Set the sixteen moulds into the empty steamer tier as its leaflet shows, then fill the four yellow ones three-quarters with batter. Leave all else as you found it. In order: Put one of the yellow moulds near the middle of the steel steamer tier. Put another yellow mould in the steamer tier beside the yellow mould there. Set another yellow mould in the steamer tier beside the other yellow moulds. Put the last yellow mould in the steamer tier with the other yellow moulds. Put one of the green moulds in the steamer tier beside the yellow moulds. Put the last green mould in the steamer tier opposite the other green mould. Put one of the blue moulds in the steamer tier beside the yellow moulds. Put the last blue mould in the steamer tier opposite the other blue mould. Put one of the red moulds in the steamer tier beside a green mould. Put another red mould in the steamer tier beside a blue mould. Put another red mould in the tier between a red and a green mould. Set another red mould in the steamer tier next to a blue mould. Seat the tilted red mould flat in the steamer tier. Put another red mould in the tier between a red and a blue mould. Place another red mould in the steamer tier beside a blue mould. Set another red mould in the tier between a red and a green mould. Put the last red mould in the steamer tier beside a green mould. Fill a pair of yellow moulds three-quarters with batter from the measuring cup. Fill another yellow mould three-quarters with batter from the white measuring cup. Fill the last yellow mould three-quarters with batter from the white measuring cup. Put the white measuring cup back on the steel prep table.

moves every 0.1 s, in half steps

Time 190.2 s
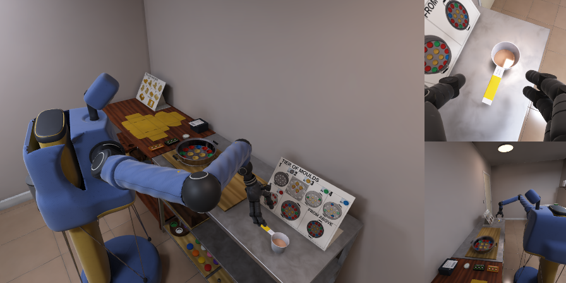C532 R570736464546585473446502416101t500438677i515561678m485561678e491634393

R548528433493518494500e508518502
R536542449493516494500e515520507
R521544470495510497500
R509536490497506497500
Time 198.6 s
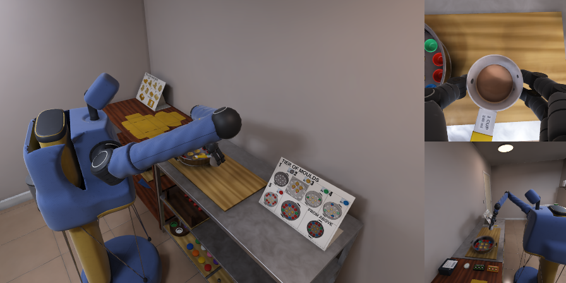C532 R507733578529594520558499419071t500451677i515545678m485543678e511612466

R450490585488484518500e498490590
R449490589488492518500e493492601
R446492592488496518500
R444492592488500516500
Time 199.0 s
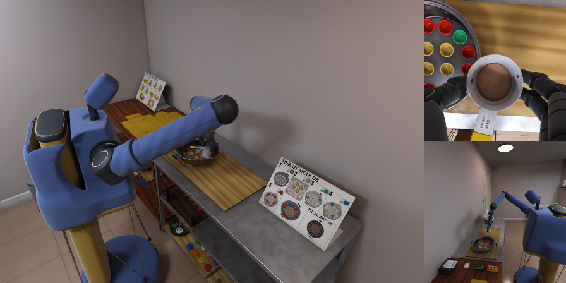C532 R496732597515598512564500424071t500451677i515545678m485543678e510609489

R444490592486500515500
R446490592486500515500e476504614
R446498592488500516500e475510611
R450516583489500514500
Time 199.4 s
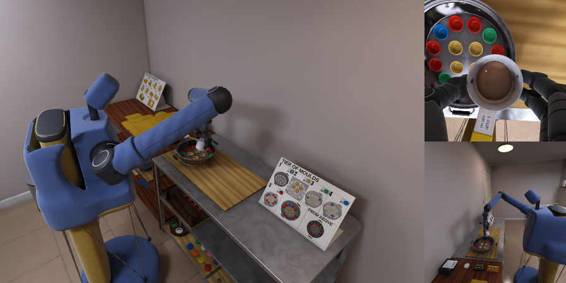C532 R485731617503600502564500423071t500451677i515545678m485543678e504610515

R458536568491500512500
R474554543493500511500
R487560522494500509500
R494554509495500505500
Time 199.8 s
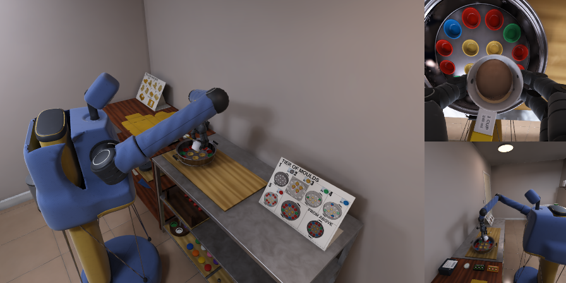C532 R479742627494600495564500423071t500451677i515545678m485543678e503619530

R495542503497500503500
R498530500499500504500
R498518500
R498506500
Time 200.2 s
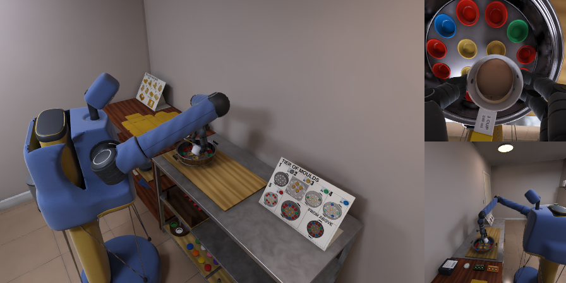C532 R478749628491599493564501424071t500451677i515545678m485543678e505625533

R498500500498500500500
hold
hold
hold
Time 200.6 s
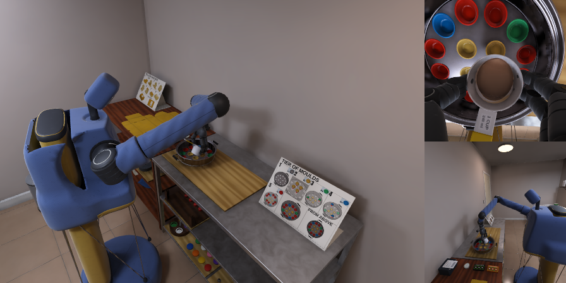C532 R478750628491599493564500424071t500451677i515545678m485543678e505625533

hold
hold
R496498499
hold
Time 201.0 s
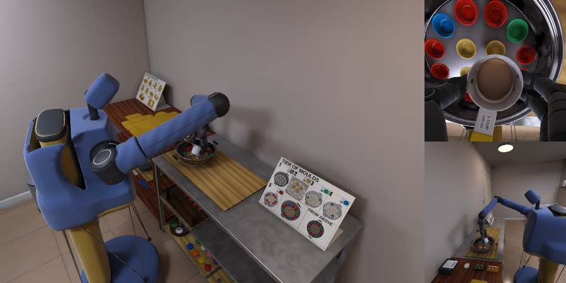C532 R478750628491599493564500424071t500451677i515545678m485543678e505625533

hold
hold
hold
hold
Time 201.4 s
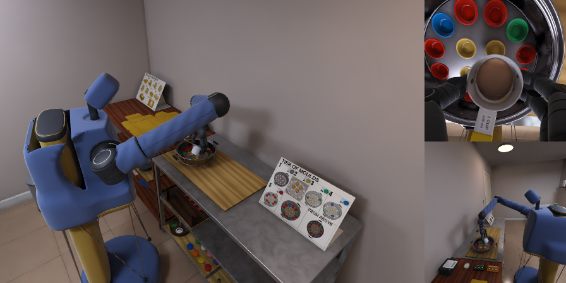C532 R478750627491599493564500424071t500451677i515545678m485543678e505625533

hold
hold
R499498504494500507500
R501498504489500512500
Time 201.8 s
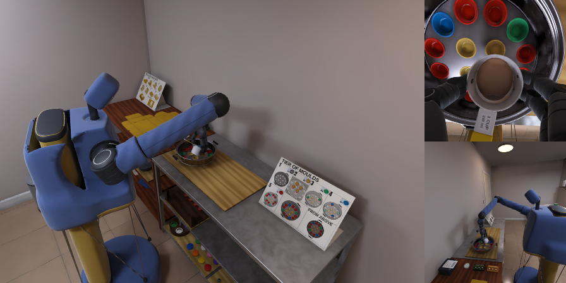C532 R478750627489599491564500424071t500451677i515545678m485543678e504625534

R503498507489500512500
R501498504492500508500
R500498502495500505500
R498498500497500503500
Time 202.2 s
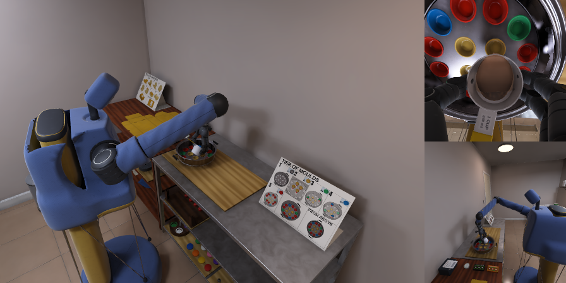C532 R479750628482597485564500423071t500451677i515545678m485543678e503627538

R498498502497500503500
R500498502
R500498502498500502500
R498496502498500502500
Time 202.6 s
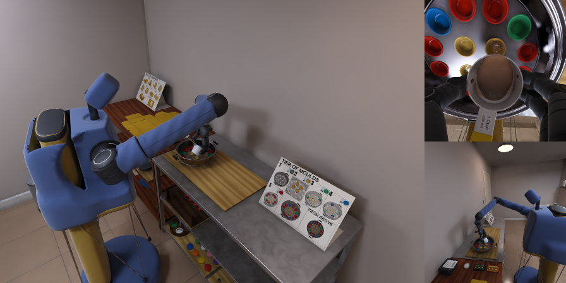C532 R479750628480597483564500423071t500451677i515545678m485543678e503628539

R498496502498500502500
R498498502
R498498502500500502500
hold
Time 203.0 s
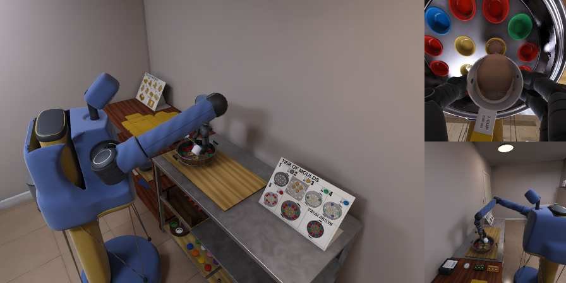C532 R479750628479596482564500423071t500451677i515545678m485543678e503628540

hold
hold
hold
hold
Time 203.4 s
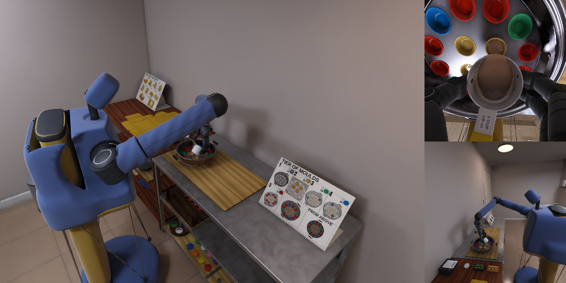C532 R479750628479596482564500423071t500451677i515545678m485543678e503628540

hold
hold
hold
hold
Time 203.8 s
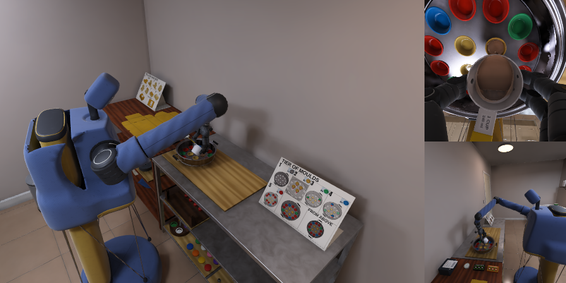C532 R479750628479596482564500423071t500451677i515545678m485543678e503628540

hold
hold
R498498500500500498500
R495496497507500489500
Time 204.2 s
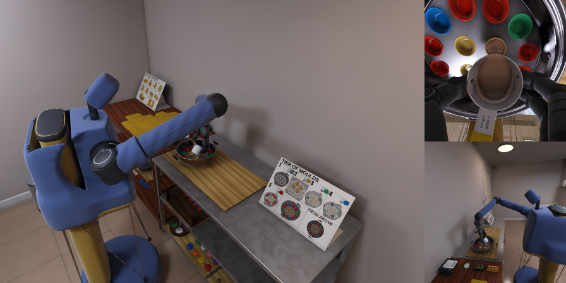C532 R479750628479596483564500423071t500451677i515545678m485543678e503628540

R491494496514500483500
R491492496517500481500
R490494498514500483500
R483498512509500490500
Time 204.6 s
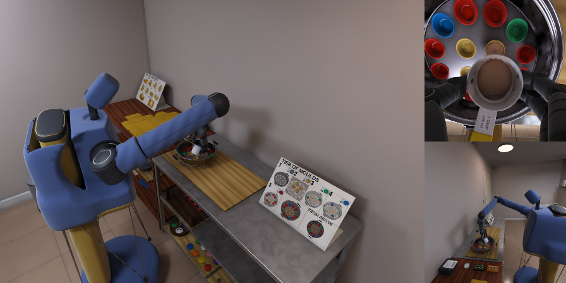C532 R478749628492599493564500424071t500451677i515545678m485543678e504625533

R475500527
R466498540497500503500e480506543
R461498544494500507500e476510552
R468498542491500510500e475516554
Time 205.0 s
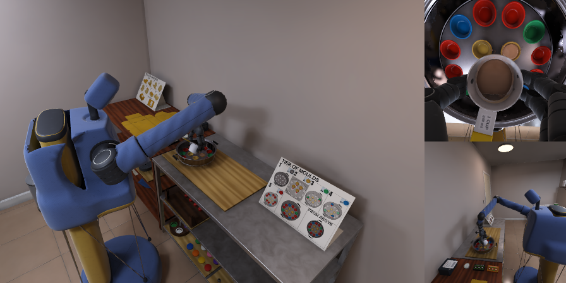C532 R472750635491599492564500423071t500451677i515545678m485543678e501625541

R474498535491500512500e478520550
R485498521494500509500e487514532
hold
hold
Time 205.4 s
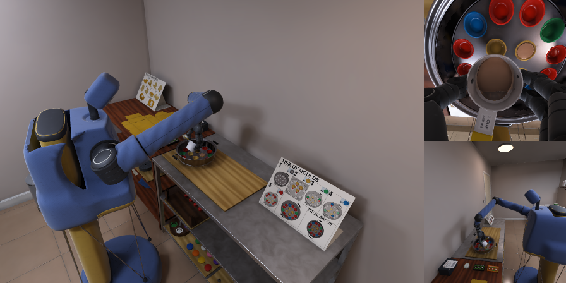C532 R469750640485598487564500423071t500451677i515545678m485543678e497628548

hold
hold
R502498502495500505500
R503500505491500510500
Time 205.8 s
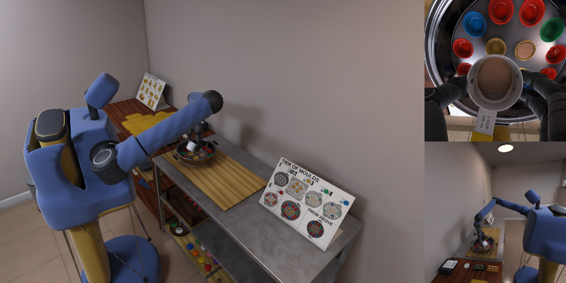C532 R469750640483598486564500424071t500451677i515545678m485543678e497628549

R501500504491500510500
R499498504494500507500
R498498502495500503500e488500518
R498498500495500503500e484492517
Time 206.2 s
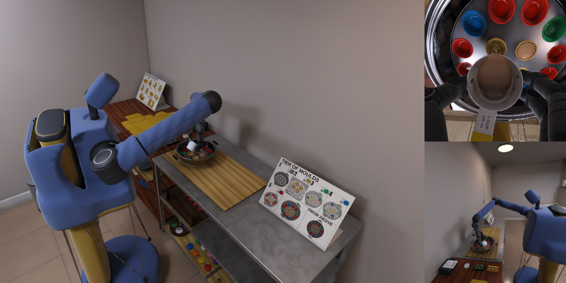C532 R470750640478596481564500423071t500451677i515545678m485543678e495629552

R498498502e485488513
R500498502498500502500e488490509
Re490494510
R498498502500500502500
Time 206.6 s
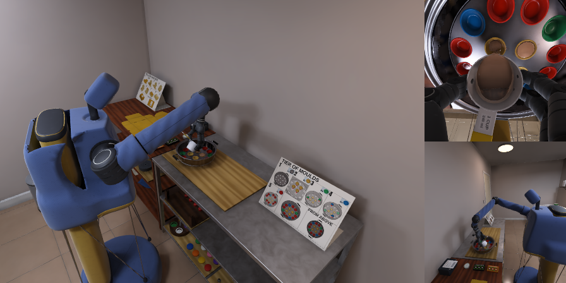C532 R470750640476595479564499423071t500451677i515545678m485543678e493626554

R498498502500500502500
hold
hold
R498498500498500502500
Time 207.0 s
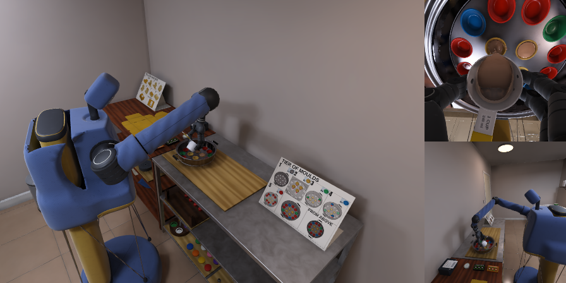C532 R470750641475595479564500423071t500451677i515545678m485543678e493627554

hold
R498498502500500500500
R498496500
R497496497502500498500
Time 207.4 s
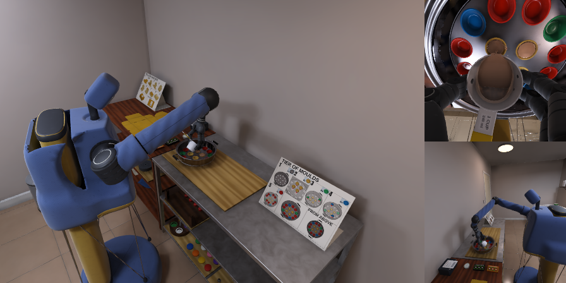C532 R470750641475594479564500423071t500451677i515545678m485543678e493627555

R495496497509500490500
R491494496514500483500
R491492494517500481500
R492492492514500483500
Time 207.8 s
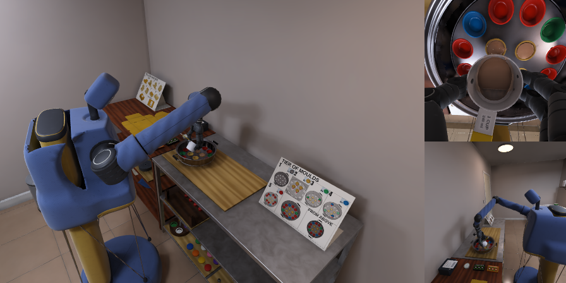C532 R469750640485598487564500423071t500451677i515545678m485543678e495624549

R480494487509500490500
R470498479
R462500471497500503500
R457498465494500509500
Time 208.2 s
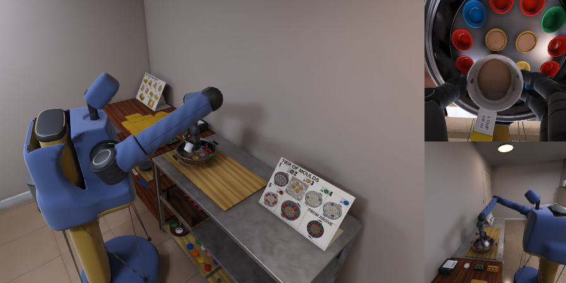C532 R464750635488599490564500423071t500451677i515545678m485543678e497623545

R462498469491500510500
R470498477489500512500
R482498488492500508500
hold
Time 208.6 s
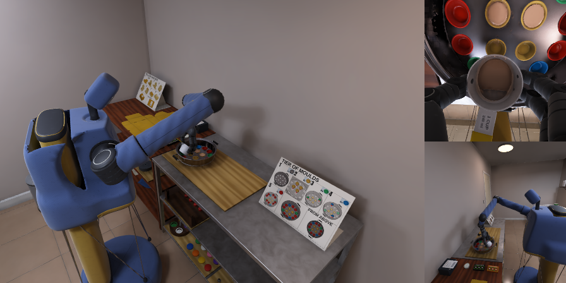C532 R457750630481597484564500423071t500451677i515545678m485543678e498624544

R496498499
hold
hold
hold
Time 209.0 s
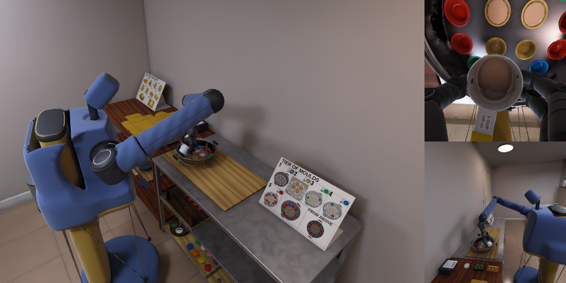C532 R457750630481597484564500423071t500451677i515545678m485543678e499625544

hold
R502500502495500505500
R503500505491500510500
R503500505491500510500
